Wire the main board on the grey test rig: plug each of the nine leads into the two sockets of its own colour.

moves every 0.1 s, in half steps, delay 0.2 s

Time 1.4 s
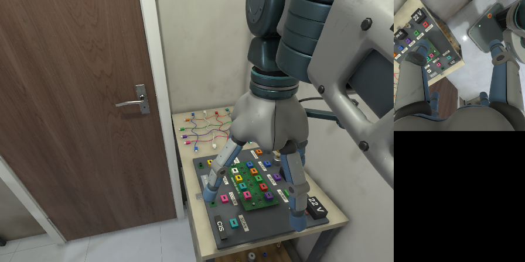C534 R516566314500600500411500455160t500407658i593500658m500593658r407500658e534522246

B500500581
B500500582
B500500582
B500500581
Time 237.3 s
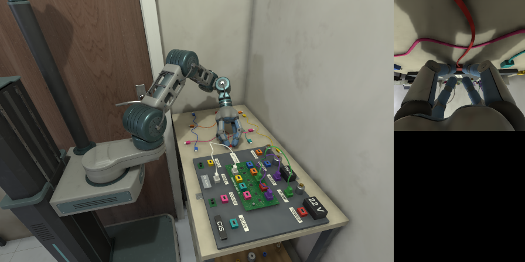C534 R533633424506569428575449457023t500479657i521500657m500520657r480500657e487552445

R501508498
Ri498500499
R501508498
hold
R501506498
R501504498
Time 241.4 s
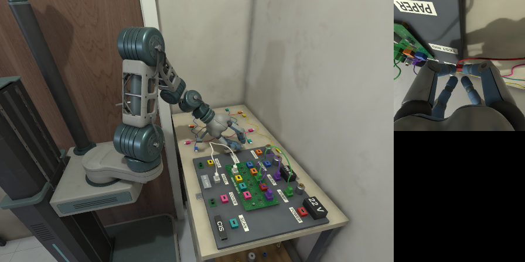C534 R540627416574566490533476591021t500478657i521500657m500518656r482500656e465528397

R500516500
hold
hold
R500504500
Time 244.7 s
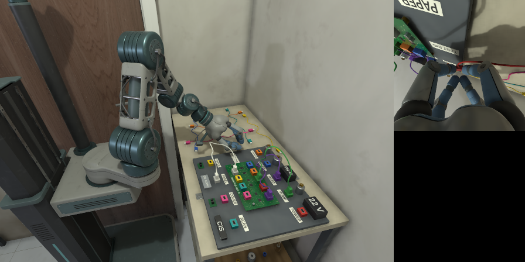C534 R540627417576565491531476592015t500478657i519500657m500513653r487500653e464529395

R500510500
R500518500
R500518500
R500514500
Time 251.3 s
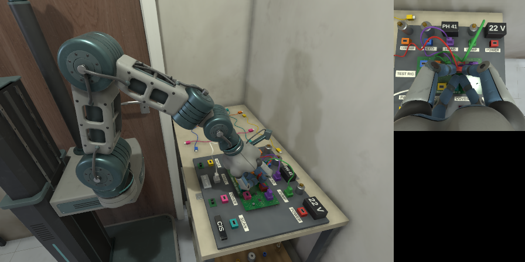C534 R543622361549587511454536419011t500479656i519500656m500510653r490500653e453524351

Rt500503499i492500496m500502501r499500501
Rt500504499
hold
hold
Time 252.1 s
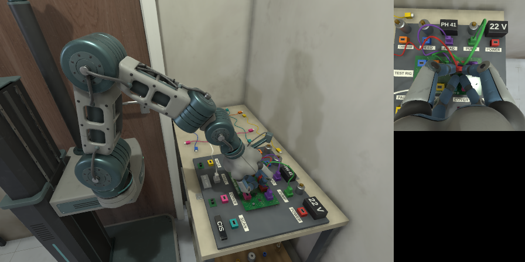C534 R544623360545589512460532414015t500478657i519500656m500512654r488500654e455524351

R506510502
R510504501
R514502502m500499499r501500499
R513500504t500506498i492500497m500498499
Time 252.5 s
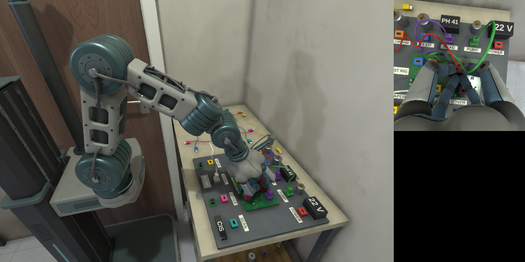C534 R546625361544589512461532413015t500478657i519500656m500512654r488500655e458525351

R513500504
R512500503
R508500502
hold
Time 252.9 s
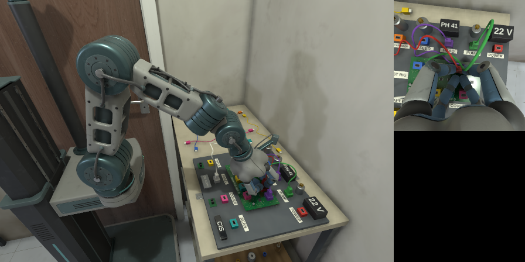C534 R548625361544589512461532413014t500478657i519500657m500512654r488500654e460525351

hold
hold
hold
R500502500
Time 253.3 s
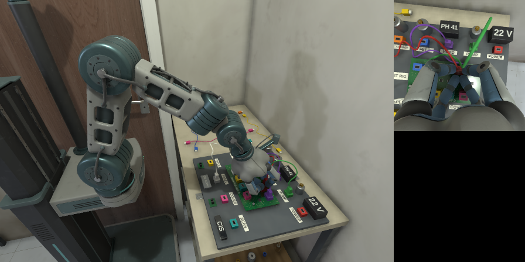C534 R548625361545589512461532413014t500478657i519500657m500512654r488500654e461526351

R501504498
R502506499
R502506501
R500506500t500507497i491500496m500498499r503500499
Rt500508497i489500495m500496498r504500498
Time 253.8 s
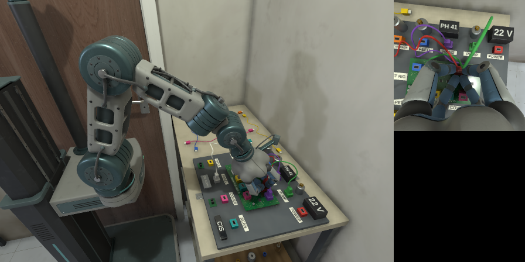C534 R549626361545589512461532413015t500478657i519500657m500512654r488500654e461526351

Rt500510496i487500494m500494497r506500497
Rt500511495i485500493m500492496r508500496
Rt500512495i483500492m500491495r509500495
R500506500t500513494i481500490m500489494r511500494
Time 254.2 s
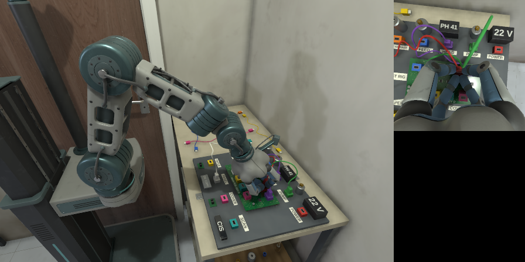C534 R549626361545588512461532413013t500479657i519500657m500511654r490500653e461526351

R499508502r510500494
R498508501
R498508501
hold
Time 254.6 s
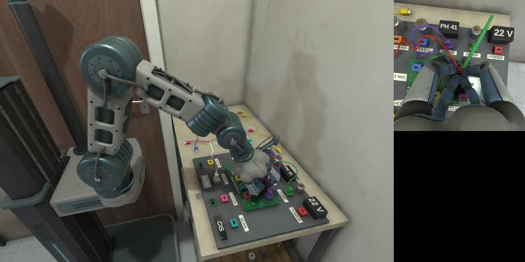C534 R549626361545588512461532414012t500479657i518500657m500510653r490500653e461526351

hold
R496506499499502502500t500515493i478500488m500487492r513500492
R494506500499504502500t500516492m500486491
R494506500501504502500r514500491
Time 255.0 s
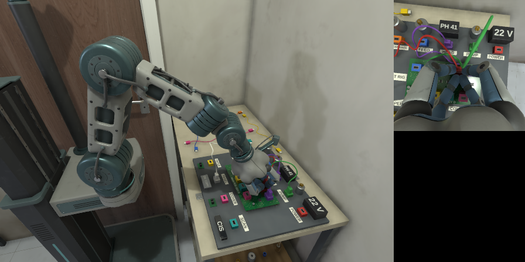C534 R549626361546588512461532414011t500479657i518500657m500510653r490500653e461526351

R494506498501504502500i477500487
R492506498499504502500
R492506500
hold
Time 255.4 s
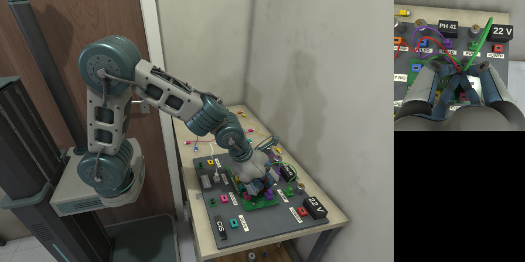C534 R548626361546588511459532415011t500479657i518500657m500509653r491500653e460525352

R496508499
hold
hold
R493508496
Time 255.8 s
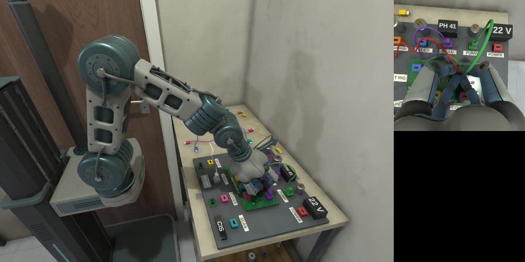C534 R548626361546588511459532415011t500479657i518500657m500509653r491500653e460525352

R493508496501502504500
R492508498501506504500
R494508500499508502500
R493508502499502502500
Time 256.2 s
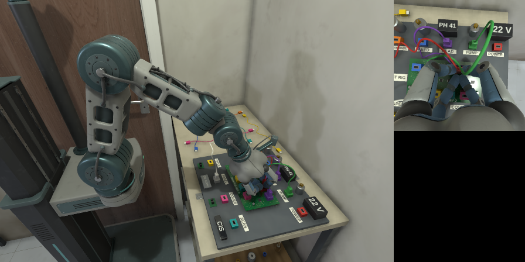C534 R547626361546588510457533416011t500479657i518500657m500509653r491500653e460525352

R494508500499494504500
R495508496499490504500
R495508496499490504500
R495508496501498504500
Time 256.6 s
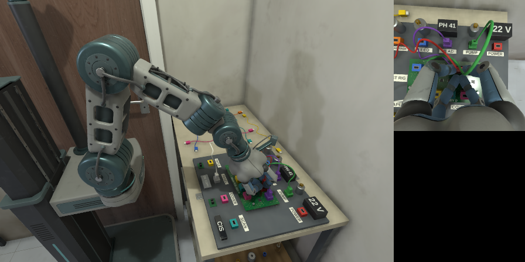C534 R547626361546588512460532414011t500479657i518500657m500509653r491500653e460525352

R496508501501506502500
hold
hold
R494508498
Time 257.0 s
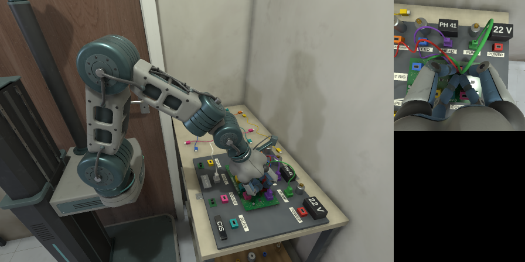C534 R547626361547588511459533415011t500479657i518500657m500509653r491500653e460525352

hold
hold
R495510496
R495510496499504504500
R494510500499514504500
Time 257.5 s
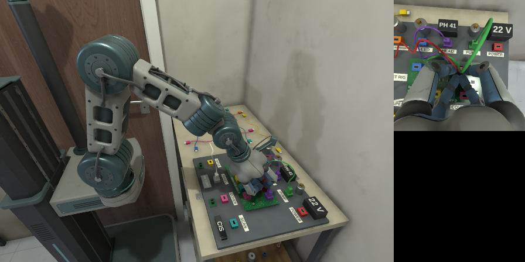C534 R547626361547588511459533415011t500479657i518500657m500509653r491500653e460525352

R493510504499520504500
R493510502499506504500
R494510498499484504500
R495510495501472504500
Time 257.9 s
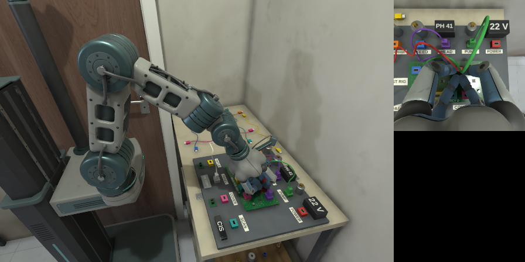C534 R547626361547588507452533418011t500480657i519500657m500509653r491500653e459525353

R496510493501472504500
R497512497499492504500
R495512503499514504500
R495510505499516504500
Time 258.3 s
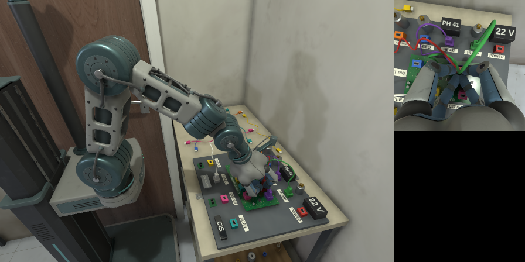C534 R547626361545588514465532412011t500480657i518500657m500509653r491500653e460525351

hold
R494510498501502504500
hold
hold
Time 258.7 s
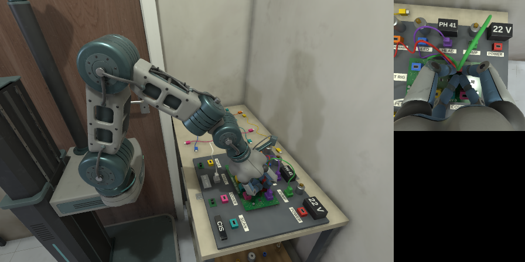C534 R547626361546588511458532415011t500480657i518500657m500509653r491500653e460525352

R496512499t500519490i471500482m500481487r519500487
R496514499t500520489i470500481m500479486r520500486
R496516499r521500486
R496518499t500520489i470500481
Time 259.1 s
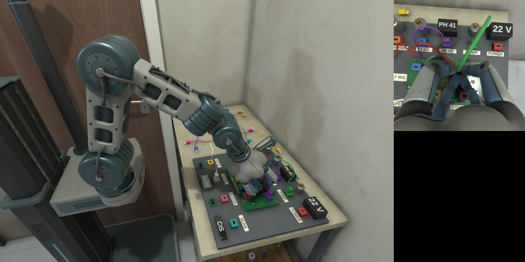C534 R547626361546588511458533415010t500480656i518500656m500509653r491500653e460525352

R496520499
R494520498
hold
hold
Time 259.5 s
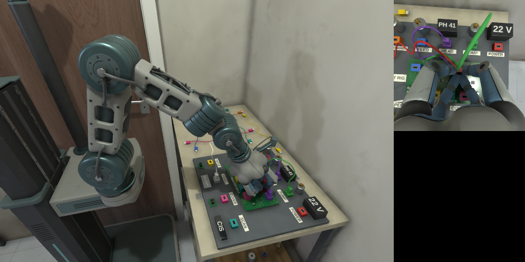C534 R548627361547588511458533415010t500480656i518500656m500509653r491500653e460525352

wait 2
R496520499
R496522499t500526484i461500472m500471477r529500477
R496524499t500528483i459500469m500469475r530500475
R494526498t500528482m500469474r531500474
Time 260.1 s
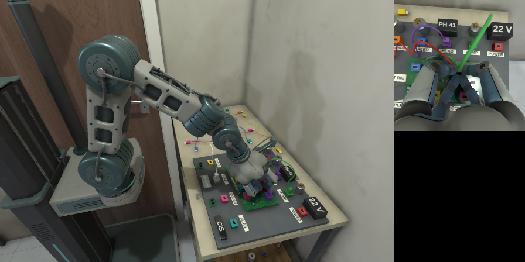C534 R548627361547587511459533415010t500480656i518500656m500509653r491500653e461525352

Ri459500468
hold
hold
hold
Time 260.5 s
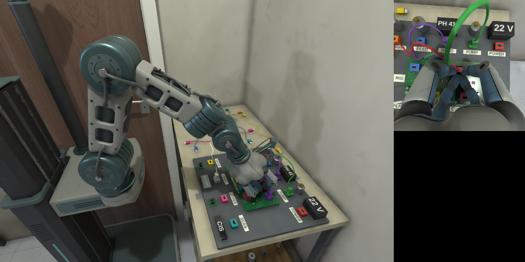C534 R547628361547588511459533415009t500481656i518500656m500508653r492500653e461525352

R496512499498508506500t500525486i463500474m500473479r527500479
R496506501498514506500t500522487i466500477m500476482r523500482
R498502501501512504500t500521489i469500480m500478485r521500485
R498500499t500519490i470500481m500480486r520500486
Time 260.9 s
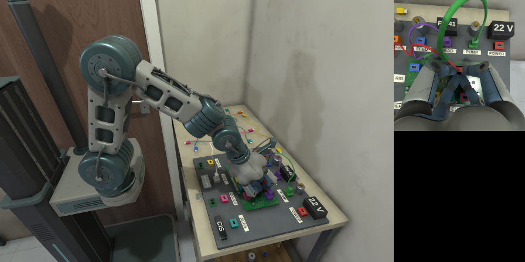C534 R547628361547588508455532417009t500481656i518500656m500509653r492500653e461525353

R499498498499492502500t500518491i471500482m500481487r519500487
R499496496499480502500i472500483m500482488r518500488
R499496496499480502500t500517491r517500488
R499496498500488500500i473500484m500483489r517500489
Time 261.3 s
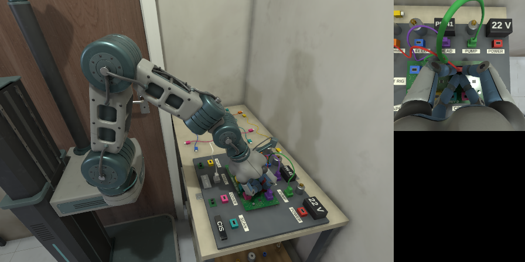C534 R547628361546588509456532416010t500480656i518500657m500509653r491500653e461525352

R500496500500502500500i474500484r516500489
R499496502502510501500
R499496502500510500500
hold
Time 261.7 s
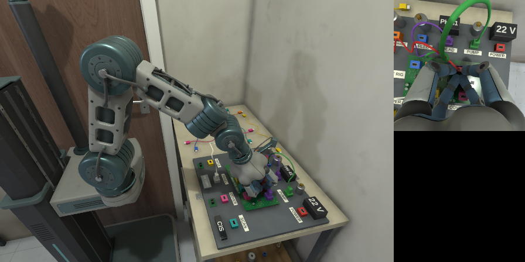C534 R547627361544589512460531414010t500480656i518500657m500509653r491500653e461525352

hold
R498504499
R498510501t500517491i475500485m500484489
R498514501
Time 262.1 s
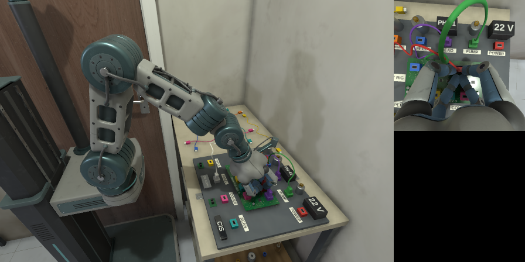C534 R547628361545589510458531415010t500480656i518500657m500509653r491500653e461525353

R498518501
R498518501
R498516501
R498510501501500504500
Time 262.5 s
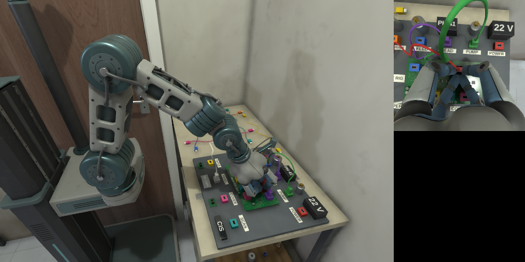C534 R547628361547588510458532415010t500480656i518500656m500509653r491500653e461525353

R498506501t500516492m500484490r515500490
R498504501t500511494i482500490m500491494r508500494
Rt500502499i495500497m500505501r495500501
Rt500496501i505500501m500515504r485500504
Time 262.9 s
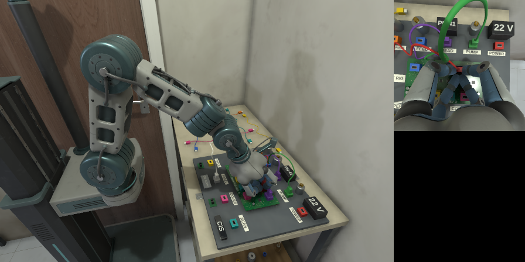C534 R547628361546588511458532415010t500480656i519500656m500509653r491500653e461525353

Rt500495501i506500501m500515504r485500504
Ri506500501
R499502502t500495501i506500501
R494486500t500495502i506500501
